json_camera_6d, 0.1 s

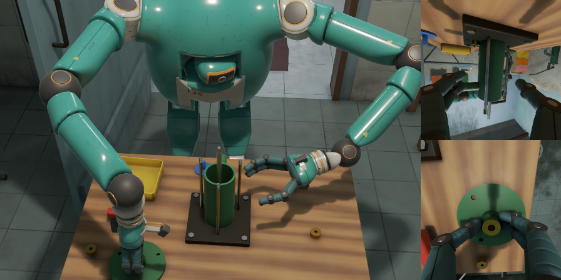R -170 277 1213, 1 74 67, -8 67 -74, 30, tips 0 -25 144, 12 22 146, -12 24 146. L 116 110 1280, -94 33 -4, 26 65 -71, 87, tips 0 53 146, 12 -51 147, -12 -51 147. Base. Camera 1049, -1 -74 -67
{"right": {"position": [-0.170, 0.277, 1.213], "rotation": [0.997, 0.050, -0.064, -0.081, 0.670, -0.738], "gripper": 0.030, "thumb": [0.000, -0.025, 0.144], "index": [0.012, 0.022, 0.146], "middle": [-0.012, 0.024, 0.146]}, "left": {"position": [0.116, 0.110, 1.280], "rotation": [0.211, 0.679, 0.703, 0.263, 0.654, -0.710], "gripper": 0.087, "thumb": [0.000, 0.053, 0.146], "index": [0.012, -0.051, 0.147], "middle": [-0.012, -0.051, 0.147]}, "base": [0.000, 0.000, 0.000]}

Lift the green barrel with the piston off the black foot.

{"right": {"position": [-0.170, 0.277, 1.215], "rotation": [0.997, 0.050, -0.064, -0.081, 0.672, -0.736], "gripper": 0.015, "thumb": [0.000, 0.009, 0.128], "index": [0.012, -0.004, 0.135], "middle": [-0.012, -0.007, 0.133]}, "left": {"position": [0.073, 0.125, 1.276], "rotation": [0.214, 0.677, 0.704, 0.266, 0.653, -0.709], "gripper": 0.086, "thumb": [0.000, 0.052, 0.146], "index": [0.012, -0.051, 0.147], "middle": [-0.012, -0.052, 0.146]}, "base": [0.000, 0.000, 0.000]}
